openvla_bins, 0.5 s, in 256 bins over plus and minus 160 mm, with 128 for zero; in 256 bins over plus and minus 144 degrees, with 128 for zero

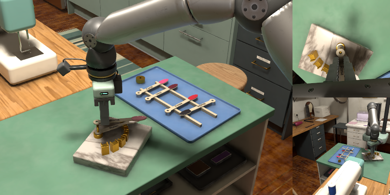R -104 51 980, -1 84 54, -16 -53 83, 10. Camera 1451, 1 -84 -54

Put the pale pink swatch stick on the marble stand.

128 139 135 128 128 128 0
